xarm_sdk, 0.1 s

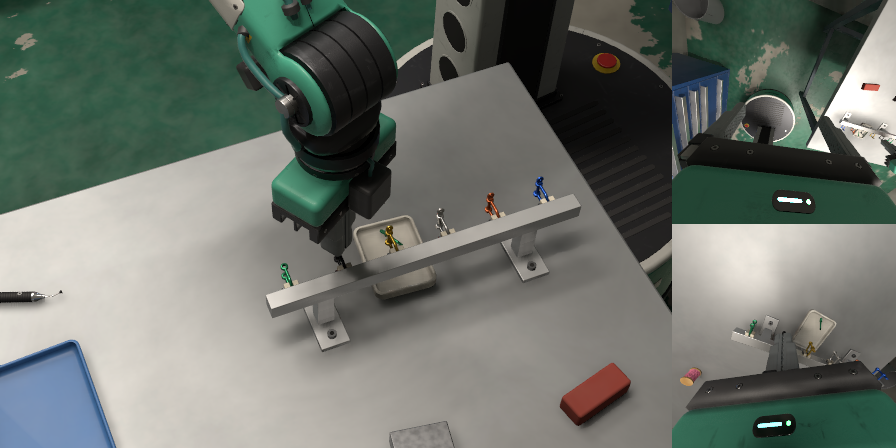R 387 -560 79, 0 0 -100, -45 90 0, 0. L 573 -73 321, 0 0 -100, 0 -100 0, 110. Camera 884 -813 887, -52 26 -82, 47 88 -1
right.set_servo_cartesian([386.5, -559.6, 79.4, -179.8, -0.2, -153.6])
right.set_gripper_position(4)
left.set_servo_cartesian([573.5, -73.0, 321.1, -179.9, 0.1, 0.1])
left.set_gripper_position(850)

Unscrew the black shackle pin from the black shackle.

right.set_servo_cartesian([387.6, -558.9, 80.0, -179.7, 0.1, -126.1])
right.set_gripper_position(0)
left.set_servo_cartesian([573.7, -72.6, 321.3, -180.0, 0.1, 0.1])
